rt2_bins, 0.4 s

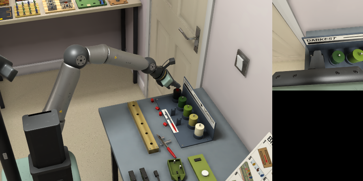R 215 -661 100, 0 -72 -70, -100 0 0, 0. Base. Camera -1084 -27 1241, 74 -24 -63, -30 -95 1

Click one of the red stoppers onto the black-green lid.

0 133 145 131 156 127 121 179 128 128 128
